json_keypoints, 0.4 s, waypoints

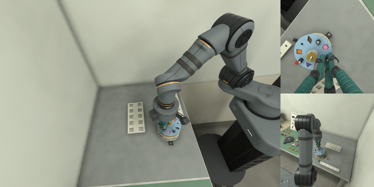R 519 31 104, 0 0 -100, 4 100 0, 12. Base. Camera 597 338 711, 3 -67 -74, -100 5 -9
{"arm": {"points": [519.2, 31.6, 224.4, 518.6, 15.5, 104.4, 519.9, 47.3, 104.3]}, "base": [0.0, 0.0, 0.000]}

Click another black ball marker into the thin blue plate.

{"arm": {"points": [518.4, 32.0, 211.8, 517.9, 17.6, 91.9, 519.0, 45.3, 91.7]}, "base": [0.0, 0.1, 0.000]}
